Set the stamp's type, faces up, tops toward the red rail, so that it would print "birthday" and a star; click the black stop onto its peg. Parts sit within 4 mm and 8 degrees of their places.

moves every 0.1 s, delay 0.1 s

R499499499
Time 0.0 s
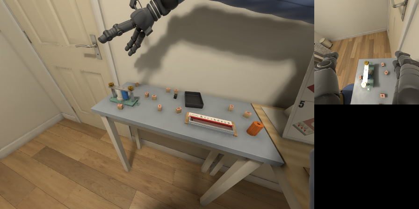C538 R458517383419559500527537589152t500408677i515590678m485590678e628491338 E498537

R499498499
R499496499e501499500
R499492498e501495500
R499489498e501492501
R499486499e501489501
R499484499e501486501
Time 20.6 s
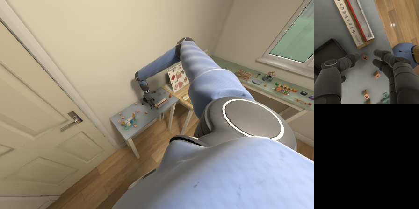C549 R486716440525597495524489403036t500470677i515528678m485528678e542563412 E457549

hold
hold
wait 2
R500498498
R500497498
R500497498
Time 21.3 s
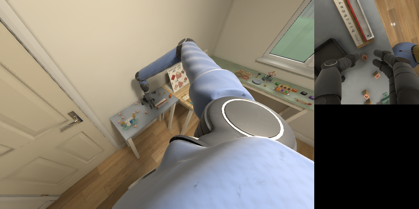C549 R486716440524597495524489403036t500470677i515528678m485528678e544564412 E457549

hold
hold
R498505499501501500500t500501500
R497512499
R498514499500501500500t500504499i500497500m500497500
R499512499t500503500
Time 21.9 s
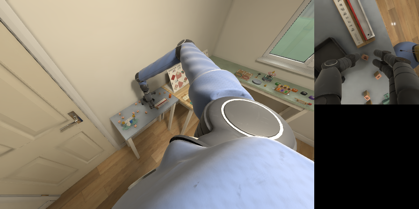C549 R485720440524597495523489403035t500471677i515528678m485528678e541567412 E457549

R500510499500501500500t500503499i500498499m500498499
R500507499t500504499i500497499m500497499
R499503498t500501500i500499500m500499500
R500501498t500503499i500498500m500498500
Rt500503499i500497500m500497500
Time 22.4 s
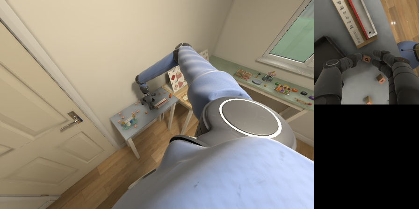C549 R485724440524597494521489403027t500475676i515525677m485525677e540570412 E457549

Rt500500501i500501500m500501500
Rt500502500i500499500m500499500
Rt500502501i500494501m500494501
Rt500504501i500490501m500490501
Ri500496500m500496500
Rt500504501i500495500m500495500
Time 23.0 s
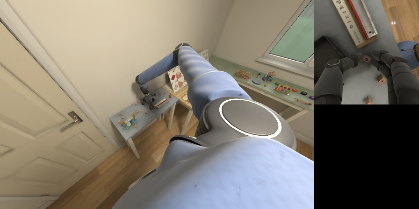C549 R485725440524597494521489403017t500479677i515518679m485519679e540570412 E457549

Rt500503499i500499499m500498499
Rt500505497i500496498m500495498
Ri500497499
Rt500506498i500496499m500493498
Rt500505499
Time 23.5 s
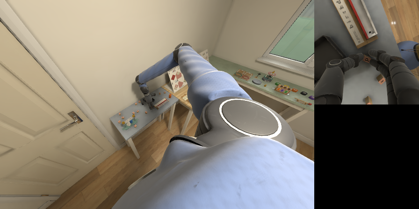C549 R485725440524597494521489403013t500481676i515514677m485519678e540570412 E457549

hold
Rm500492498
hold
R500497499
R501490499501502500500
R503482500501504500500
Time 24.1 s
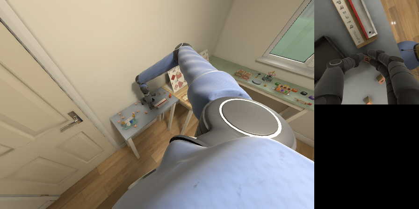C549 R485724440524597494521489403011t500481677i515512677m485518679e540570412 E457549

R506480502500509500500
R509481504500514500500
R512483506501517500500e512496500
R511485506501518500500
R512486506501518499500
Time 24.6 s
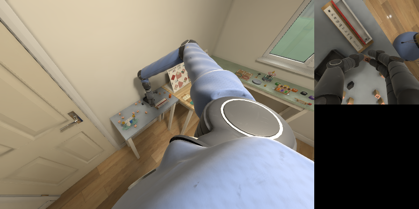C549 R489715442522597491498491400011t500481677i515512677m485518679e547565412 E457549

R512487506501518499500
R512490505501518500500
R512494505500518499500
R512496506500518499500
R512497506501518499500
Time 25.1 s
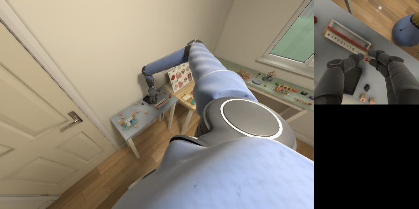C549 R495711446518597485464492407011t500481677i515512677m485518679e555565411 E457549

R512498505501517499500
R511498506501517500500e506503499
R512498506501518500500
R513498505501518499500
R513498505500518499500
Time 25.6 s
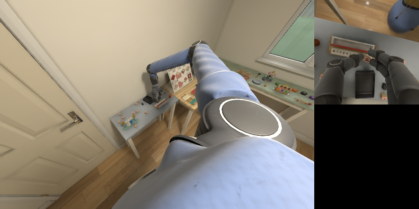C549 R502710450513597481434494425011t500481677i515512677m485518679e562566410 E457549

R512498506500518499500
R512498506501518499500
R511498505501518499500
R512498505500518499500
R513498505500517500500
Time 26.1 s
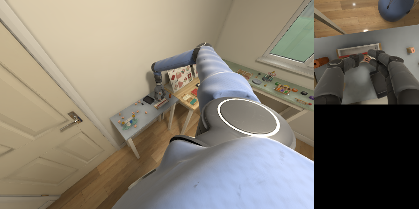C549 R509710454508597477412496452011t500481677i515512677m485518679e569568408 E457549

R512498505501517500500
R512498505500518499500
R512498505500518499500
R512498505500518499500
R512498505500518499500e505502498
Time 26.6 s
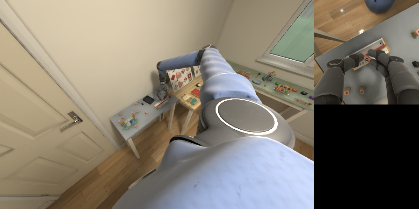C549 R515710457501597476401497484011t500481677i515512677m485518679e576570406 E457549

R513499505500518499500
R512498506500517500500
R512498505500518500500
R512498505500518499500
R513500505500517499500
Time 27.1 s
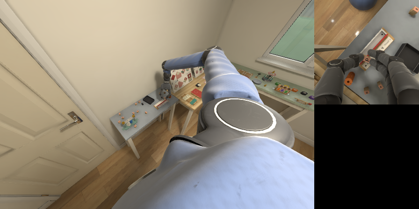C549 R522710461494597476402498519011t500481677i515512677m485518679e582571404 E457549

R510502504500516500500
R509504503500514500500
R507506502500510500500
R504506501500506500500
hold
